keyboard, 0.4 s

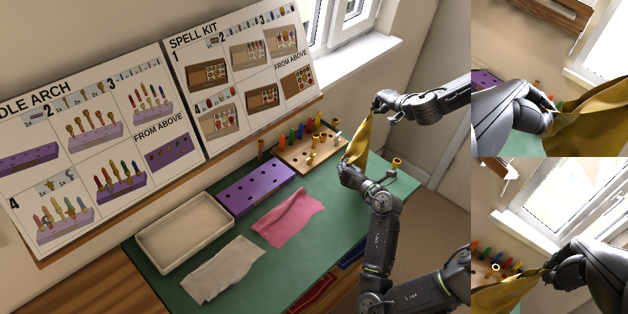R 434 766 939, -13 92 36, -33 -38 86, 0, tips 11 39 103, 19 43 106, 2 41 107, -11 38 102, -24 40 92. L 371 919 863, 16 29 95, 97 12 -20, 0, tips 12 -45 99, 18 -47 105, 4 -47 104, -11 -42 102, -24 -44 92. Base. Camera 1091, 0 72 70, 100 0 0

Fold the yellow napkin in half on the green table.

R> d7 f5 w8 k1 q5 L> a7 r11 s3 k4 e10 j1
